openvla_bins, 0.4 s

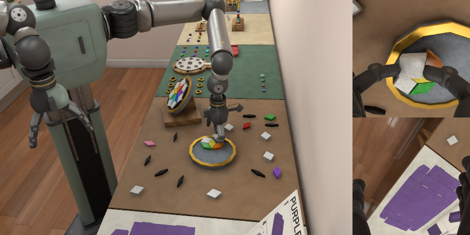R -312 41 898, 8 82 57, 86 -34 37, 126, tips 0 -75 145, 23 74 147, 0 74 147, -23 74 147. L 163 74 1284, 8 82 57, 10 56 -82, 27, tips 0 24 129, 23 -86 141, 0 -21 131, -23 -88 140. Base. Camera 851, -8 -82 -57

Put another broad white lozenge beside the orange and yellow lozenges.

128 128 128 128 128 128 255 128 128 128 128 128 128 128 128 128 128 128 128 129 130 129 128 128 128 24 128 128 128 128 128 128 128 128 128 128 128 128 128 128 128
